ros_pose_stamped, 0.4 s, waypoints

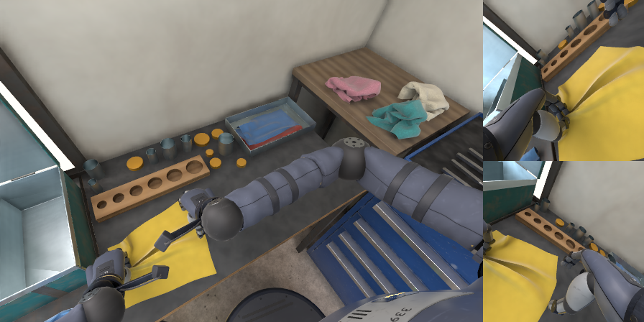R 422 212 87, -1 7 -100, 98 19 1, 72, tips 15 3 125, 24 90 126, 7 90 125, -10 40 66, -22 39 60. L 364 400 14, 0 4 -100, -98 -20 -1, 0, tips 17 -45 120, 23 -61 125, 5 -57 123, -10 -40 59, -21 -40 54. Base. Camera 170 213 665, 55 -26 -80, -33 -94 8
right_pose: {position: {x: 0.4217, y: 0.2120, z: 0.0870}, orientation: {x: -0.635, y: -0.772, z: -0.025, w: 0.025}}
right_gripper: {position: 0.0723}
right_thumb: {thumb_x: 0.0149, thumb_y: 0.0030, thumb_z: 0.1245}
right_index: {index_x: 0.0239, index_y: 0.0903, index_z: 0.1256}
right_middle: {middle_x: 0.0067, middle_y: 0.0903, middle_z: 0.1253}
right_ring: {ring_x: -0.0098, ring_y: 0.0400, ring_z: 0.0660}
right_little: {little_x: -0.0216, little_y: 0.0387, little_z: 0.0596}
left_pose: {position: {x: 0.3639, y: 0.4000, z: 0.0145}, orientation: {x: -0.776, y: 0.631, z: 0.011, w: 0.015}}
left_gripper: {position: 0.0000}
left_thumb: {thumb_x: 0.0171, thumb_y: -0.0445, thumb_z: 0.1200}
left_index: {index_x: 0.0231, index_y: -0.0611, index_z: 0.1246}
left_middle: {middle_x: 0.0054, middle_y: -0.0574, middle_z: 0.1233}
left_ring: {ring_x: -0.0095, ring_y: -0.0402, ring_z: 0.0592}
left_little: {little_x: -0.0212, little_y: -0.0400, little_z: 0.0538}
base: {forward: 0.0000, left: 0.0000, turn_left: 0.000}

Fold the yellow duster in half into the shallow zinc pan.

right_pose: {position: {x: 0.4215, y: 0.2125, z: 0.0870}, orientation: {x: -0.635, y: -0.772, z: -0.025, w: 0.025}}
right_gripper: {position: 0.0719}
right_thumb: {thumb_x: 0.0149, thumb_y: 0.0036, thumb_z: 0.1244}
right_index: {index_x: 0.0239, index_y: 0.0904, index_z: 0.1256}
right_middle: {middle_x: 0.0067, middle_y: 0.0905, middle_z: 0.1253}
right_ring: {ring_x: -0.0098, ring_y: 0.0399, ring_z: 0.0659}
right_little: {little_x: -0.0214, little_y: 0.0387, little_z: 0.0596}
left_pose: {position: {x: 0.3620, y: 0.3993, z: 0.0115}, orientation: {x: -0.775, y: 0.632, z: 0.014, w: 0.012}}
left_gripper: {position: 0.0067}
left_thumb: {thumb_x: 0.0156, thumb_y: -0.0373, thumb_z: 0.1235}
left_index: {index_x: 0.0229, index_y: -0.0593, index_z: 0.1244}
left_middle: {middle_x: 0.0065, middle_y: -0.0575, middle_z: 0.1245}
left_ring: {ring_x: -0.0105, ring_y: -0.0420, ring_z: 0.0588}
left_little: {little_x: -0.0212, little_y: -0.0408, little_z: 0.0525}
